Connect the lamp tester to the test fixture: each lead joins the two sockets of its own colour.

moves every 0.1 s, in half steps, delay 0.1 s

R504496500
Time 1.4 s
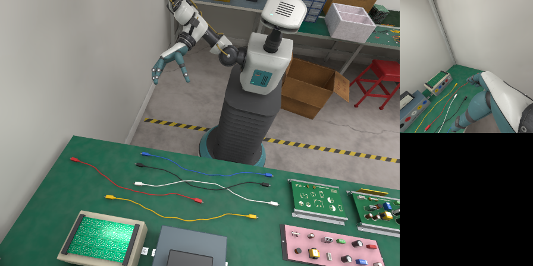C552 R481622408511568428401502487096t515488623i521606624m504606625r487607622l472604602e483601522

hold
Ri501500500r500489501l500498501
Ri502500500m501500500r500458494l502476507
Rm502500500r502436467l506446496
Rm502500500r503447447l507438468
Ri501500500r502475452l504460454
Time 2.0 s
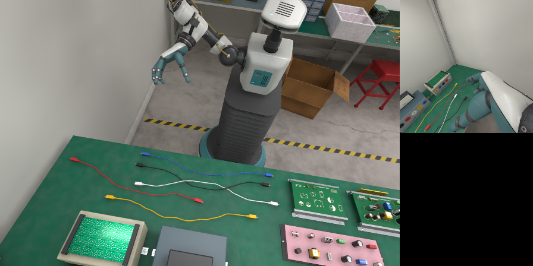C552 R481622408511568428401502487096t515488623i523605624m505606625r488565615l474579609e483601522

hold
Rl501500485
Rr500500498l501500497
Rr500500499l501500498 B501500503
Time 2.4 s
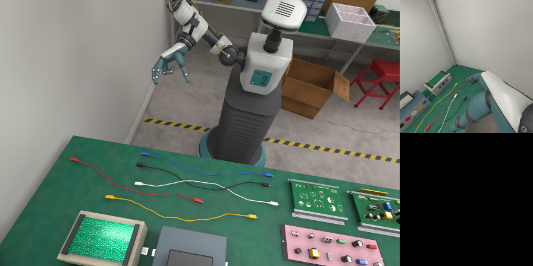C552 R481622408511568428401502487096t515488623i524605624m506606625r490540567l478539563e483601522

B504499512
Rl500500498 B509498525
Rl500500498 B514496538
B518496550
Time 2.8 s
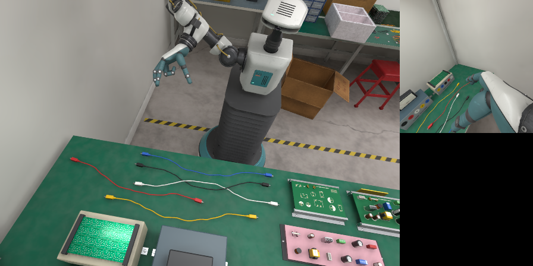C552 R483622404513568428401502484096t515488623i524605624m506606625r490540567l479539562e481601517

B521495559
B524495567
B527494574
B529494579
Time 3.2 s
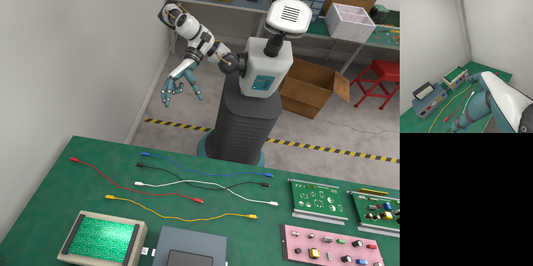C552 R498622375527568432406502465096t515488623i524605624m506606625r490540566l478539560e474601481

B529494580
B529494581
B528495577
B526495573
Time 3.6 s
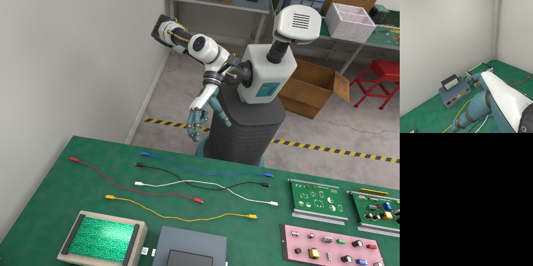C552 R523622343542568440417502444096t515488623i524605624m506606625r490540566l478539560e475600443

B524495567
B521495559
B518496548
B514497538
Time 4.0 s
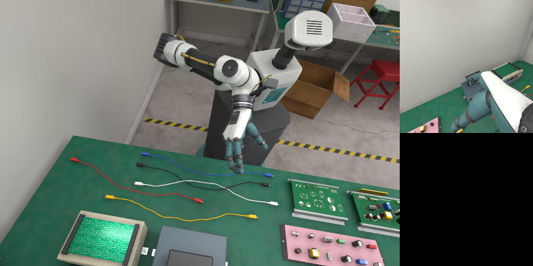C552 R548622324552568449429502430096t515488623i524605624m506606625r490540566l478539560e482601414

B509498526
B504499513
hold
hold
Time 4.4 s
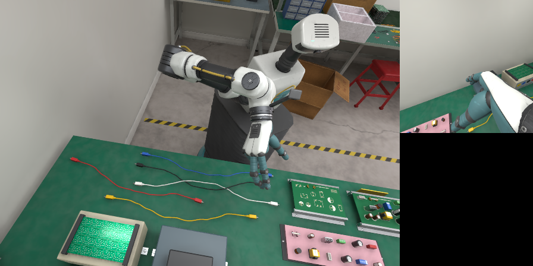C552 R558622318555568452433502425096t515488623i524605624m506606625r490540566l478539560e485601406

hold
hold
hold
hold
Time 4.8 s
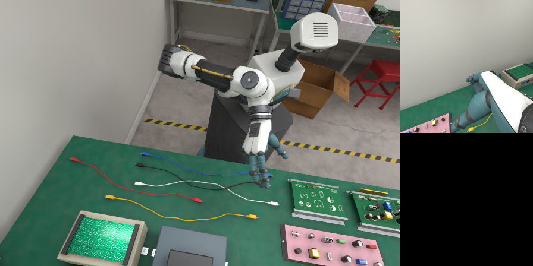C552 R558622319555568452433502426096t515488623i524605624m506606625r490540566l478539560e485601406

hold
hold
E488507
E462522
E431540
